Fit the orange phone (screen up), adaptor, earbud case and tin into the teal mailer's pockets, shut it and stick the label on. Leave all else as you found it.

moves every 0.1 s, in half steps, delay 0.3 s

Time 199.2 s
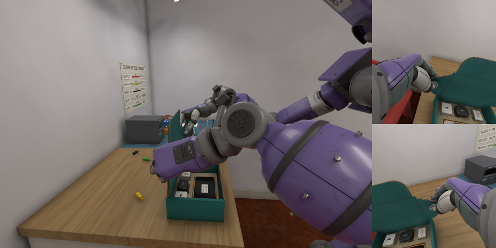C515 R495556417462571441416499554000t514542624i524553625m507556626r490541557e594561454 L486555347478571567595501531000t513460623i522449625m507447625r490458557e570547271

R510502463498536499500t505520492i497488495r500501499 L518504532500466500500
R506504464500536500500 L515504533500464500500i498514494m499509495
R504504466501536498500m499490495 L511504534501464498500
R500504465499534498500 L509504536501466498500t502481492i498513495m499508496e472506569
R496504463499534498500 L507504535499464498500e473500573
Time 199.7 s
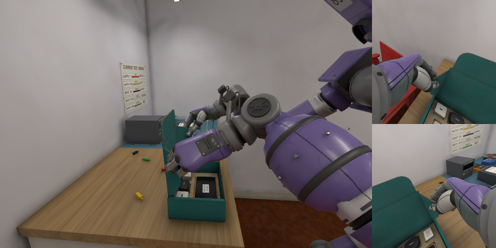C515 R497555413445571455436500577000t515542624i524557626m506553625r490542556e593567445 L490555351458570557581501559000t516461624i523446626m506449625r490457556e567551279

R496506463500534500500t501521491 L507504535500466500500t499480492m500506498e477502573
R505512468501524511500 L513508529501476511500
R516518473503514520500 L523516521502486521500
R525524478503504528500t498521491e543534510 L529522515504496528500
R528528481503496532500 L533526509505502533500t496480492i496515494m500505497
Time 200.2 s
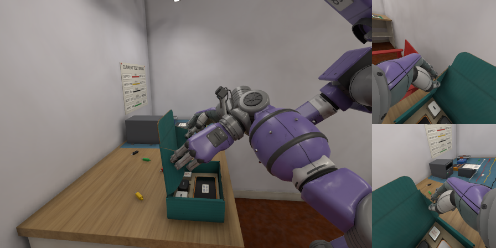C515 R498555407431569479470499595000t518541625i524558626m505553625r490543556e586567431 L492555357439569538553501585000t519462624i525444627m505450624r490457556e561553296

R528534483505494535500 L531532507504506537500
R527536485504494537500 L529534506504506537500
R523540486505494535500 L527536508505506535500
R522542488505494535500t496520491e558524523 L525540507504504537500t494481492
R519544491505494535500e552518521 L522542502502504536500e543538487
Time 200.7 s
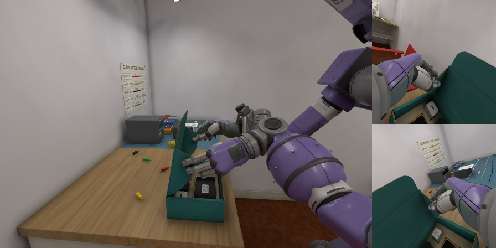C515 R504558405414549486477488597000t518542625i524559626m505553625r490543556e597576433 L498558357420549536546511588000t520461624i525444627m505450624r490457556e567562294

R518546495505494535500e549514518 L519544499503504534500
R516542501506494531500e539508515 L514538494502504530500
R510536507506496523500 L509532490501504525500
R505524505503496511500t497519492i497483493 L504522493500504515500t495482492i495517493
hold
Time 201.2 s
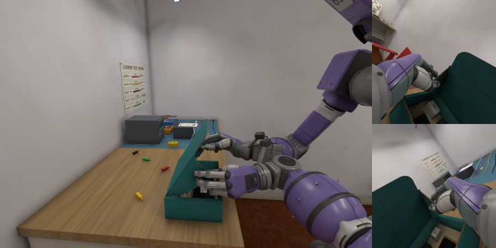C515 R511566405402515486483476596000t517542624i524558626m505553626r490543556e612582438 L505567355409515538540523589000t518461624i525444627m505449625r490457556e578571289

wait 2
Rt498510496i498493497m500496498
Rt500501500i499500500m500500501
Rt500499500i500501500m500501500 Lt496481492m500505498
Rt500499500i500501500m500502500
Rt499498499i500502499m500502499
Rt499497500i500502500m500502500
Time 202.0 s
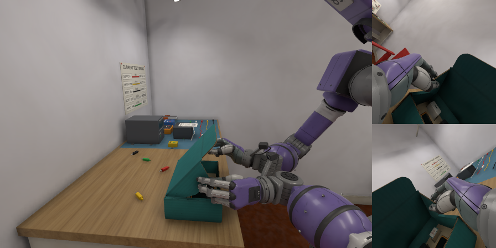C515 R513569406401507485484474595000t516541625i524558626m505553626r490543556e616583441 L506569353408506539539526588000t516461624i524446626m505450625r490457556e581572287

Rt499491500i500508500m500509500r500499504
Rt499488500i500512500m501513500r500498506
Ri499508500m501509500r500497507
Ri499501500r500499505
Ri500497500r500500504
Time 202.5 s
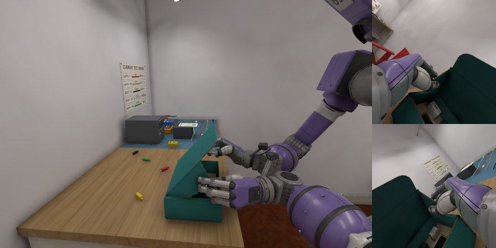C515 R512570406402508484483473595009t516536625i524563626m505558626r490543557e616583440 L506569353408506539539526588000t516461624i524446626m506450625r490457556e581572287

Ri500497500
hold
hold
R515500504
R543498510 Lt495481492m500504499
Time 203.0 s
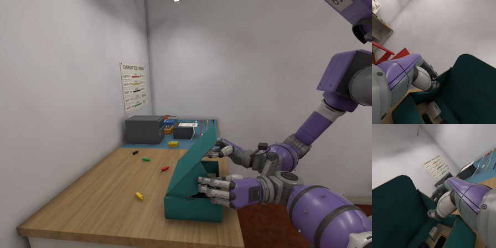C515 R512570406402508484483473595026t515527624i524568626m506567626r490540566e616583440 L506569353408506539539526588000t516461624i524446626m506449625r490457556e581572287

R554492522502498499500t500494500i500505500m500505500
R545488540505496495500t500489500i500511500m500511500e538480557
R516484561508492488500t500485500i500515500m500515500e526460578
R479480581511486482500t500488500i500512500m500512500e510440590
R458474590517480478500e499420598
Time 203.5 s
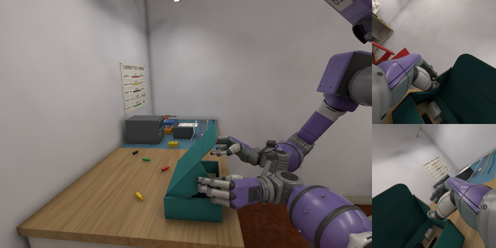C515 R521569409402509484482472594032t515523624i524570626m506570626r490541566e622583444 L506569353408506539539526588000t516461624i524446626m506449625r490457556e581572287

R452470588519478476500e497410593
R457466565518480474500e490416572
R460462537518480474500e479424552
R467460505518480474500
R469458483520480474500
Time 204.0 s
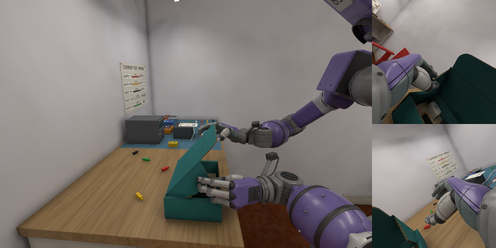C515 R514563430409529472462465586060t515509624i524584626m506584626r490541566e624566467 L506569354408506539539526588000t516461624i524446626m506449625r490457556e581572287

R472458467518478474500
R473458463518478474500
R473458463518478472500
R472456461520478472500
R472456459520478474500
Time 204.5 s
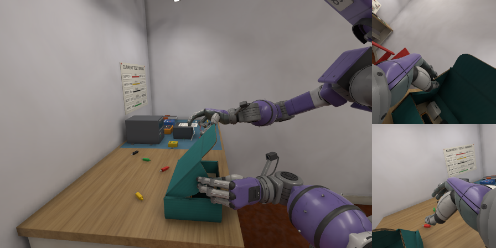C515 R506553427425554463439464570060t515509624i524584626m506585626r490541566e615550476 L506569353408506539539526588000t516461624i524446626m506449625r490457556e581572287

R472460461518480474500
R474462459518480474500e436450478
R476464454518478474500
R482474445518478474500 Lt494481492
R488484432518478474500
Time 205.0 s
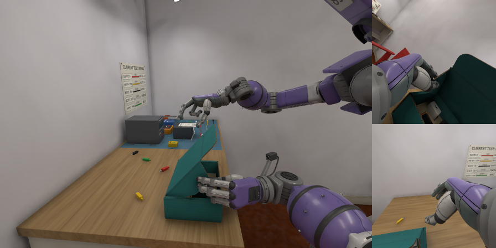C515 R500544418446575462421469552060t515509624i524584626m506585626r490541566e599538473 L506569354408506539539526588000t516461624i524446626m506449625r490457556e581572287

R495496424520480474500
R501504417520480474500
R504510414517480476500e445468437
R505512410517480476500
R508512427514482479500
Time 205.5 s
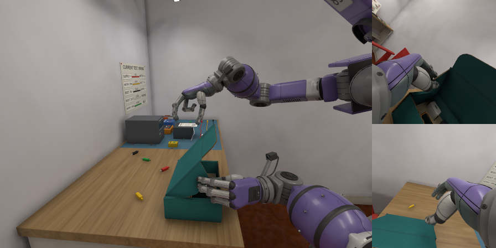C515 R497539399476592469405485529060t515509624i524584626m506585626r490541566e581528461 L506569354408506539539526588000t515461624i523446626m506449625r490457556e581572287

R512516451510488486500
R515518475506494493500
R520520487
R518516497
hold
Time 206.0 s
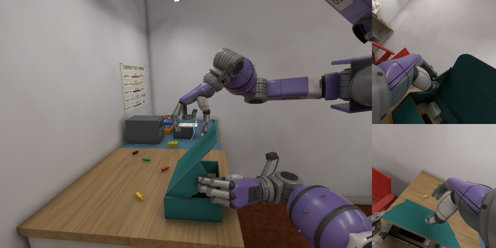C515 R501543381497598480401499513060t515509624i524584626m506585626r490541566e570522446 L506569354408506539539526588000t515461624i523446626m506450625r490457556e581572287

R502504501
hold
hold
hold
R498502501
Rt500499500
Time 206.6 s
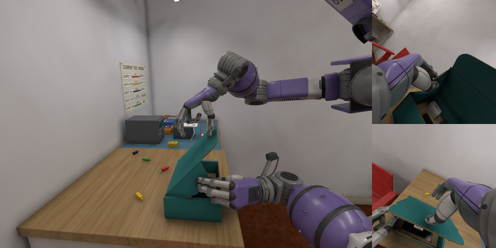C515 R504545380497598480401500513059t515510624i524584626m506585626r490541566e570523446 L506569354408506539539526588000t515461624i523446626m506450625r490457556e581572287

hold
Rt500499500
hold
Rt500499500
Lt496485494i498512496m500502499
Lt498495499i499504499m500501500
Lt500501500i500499500m500499500
Lm500499500
Rt500498500 Lt499502500i500498500m500498500
Lt499502500i499498500m500497500
R500502500 Lt499506500i500493500m500492500r500501501
Lt500510500i500489499m500487500r500501505
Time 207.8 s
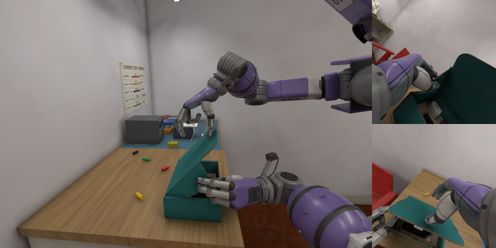C515 R503545381497598480401500513060t515510624i524584626m506585626r490541566e570524446 L506570354408507539540526588003t516463625i524444627m506448626r490457556e581572287

Lm500488500r500502506
Lt500504500r500502506
Lr500501505
Rt499499500
hold
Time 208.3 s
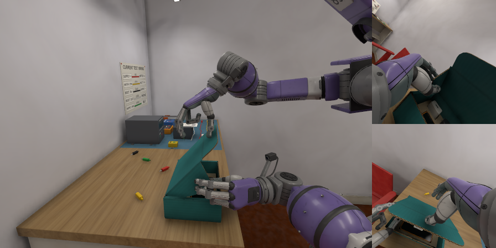C515 R503545381497598480401500513060t515509624i524584626m506585626r490541566e570524446 L506570354408507539540527588025t515473625i524433626m506434626r490459562e581572287

Li500501500r500500501
L505500497
L527498487e527516485
L547496472e544518469
L550494454497504497500
L536492440493510494500
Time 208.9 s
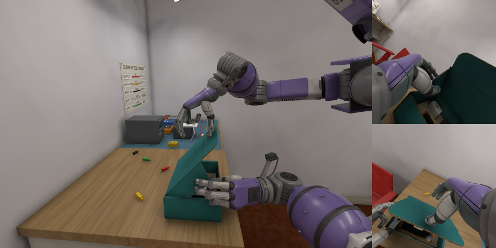C515 R503545381497598480401500513060t515509624i524584626m506585626r490541566e570524446 L506570354408507539540527588026t515473625i524433626m506433626r490460566e581572287

L507490425488518490500
R502502499 L476490423483522485500t500496500i500503500m500503500e514416394
R517516499501502504500 L456488444482526482500t500494500i500506500m500506500e499412415
R532532497500502506500 L447488475482528482500t500494500e491426445
R540542497500502508500t501499500 L440490498480528482500t500495500i500506500m500506500e481442472
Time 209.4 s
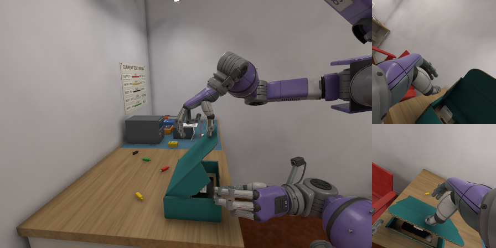C515 R503545381497598480401500513060t515509624i524584626m506585626r490541566e570524446 L515568341412514545547529583026t515473625i524433626m506433626r490460566e591568270

R538542496502502509500 L437490511480526482500t500495500i500506500m500506500e472454488
R535546495502502509500t500498500 L434490519480526482500t500498499i500502499m500502499e465458498
R532548497502502509500 L432490520478528481500t501491497i499505498m500505498r500500499
R528550497502500509500 L434490521478528481500t500497499i500502499m500502499r499500500
R526552497502502509500t500497500 L435490523480528482500t501491497i499505499m500505498r500500498
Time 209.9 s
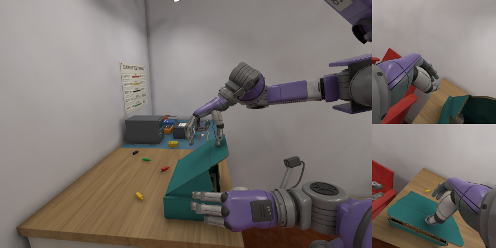C515 R511553380491598481401494514059t515510624i524584626m506585626r490541566e574529450 L502566335429536561570532563009t515465625i524441626m506441626r490460566e588550256

R522552496502502509500e514526508 L443494534481528480500t501486495i499507498m500507497r500500497
R520548497500502508500 L451500547481528480500t502484493i499508497m500508496
R511530499t500497500 L463508564480528482500t501491496i499505498m500504498r500500497
L476514578480526484500t499508503i500497501m500496502r500500503e436456557
R500502500t499497500 L484518587480526482500t500505502i500498501m500497502r500500503
